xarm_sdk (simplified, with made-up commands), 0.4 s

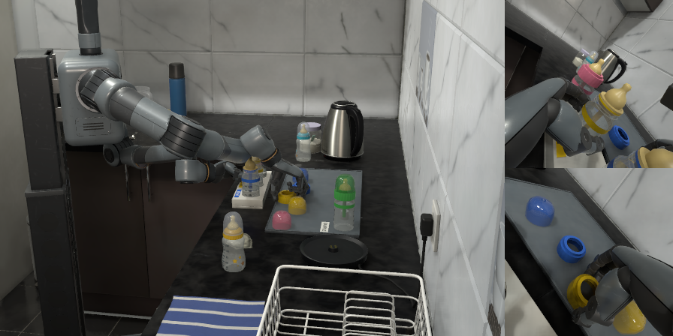R 613 -164 25, 0 2 -100, 100 2 0, 54, tips 17 6 123, 26 76 125, 6 76 125, -13 40 67. L 525 -50 65, 90 -34 -26, -36 -93 0, 49, tips 16 -12 124, 26 -77 124, 6 -78 124, -13 -41 63. Base. Camera 138 -1927 727, 19 93 -32, 98 -20 -1
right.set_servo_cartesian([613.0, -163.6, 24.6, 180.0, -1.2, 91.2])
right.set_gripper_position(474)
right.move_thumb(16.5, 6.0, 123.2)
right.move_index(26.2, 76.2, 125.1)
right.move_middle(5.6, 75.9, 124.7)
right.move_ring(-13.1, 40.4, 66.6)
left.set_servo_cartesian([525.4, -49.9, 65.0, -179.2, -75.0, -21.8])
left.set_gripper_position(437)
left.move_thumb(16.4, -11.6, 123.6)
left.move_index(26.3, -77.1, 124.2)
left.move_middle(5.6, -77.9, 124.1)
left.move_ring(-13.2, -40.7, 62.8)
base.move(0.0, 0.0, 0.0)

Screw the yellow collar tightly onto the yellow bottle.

right.set_servo_cartesian([613.2, -163.6, 23.6, 180.0, -1.2, 91.2])
right.set_gripper_position(327)
right.move_thumb(17.5, 18.6, 123.2)
right.move_index(25.7, 70.1, 124.1)
right.move_middle(5.6, 70.6, 123.5)
right.move_ring(-13.1, 40.4, 65.2)
left.set_servo_cartesian([525.6, -50.0, 64.9, -179.1, -75.0, -21.8])
left.set_gripper_position(308)
left.move_thumb(18.5, -36.2, 119.6)
left.move_index(25.4, -65.1, 122.4)
left.move_middle(5.6, -65.2, 121.2)
left.move_ring(-13.3, -41.2, 58.4)
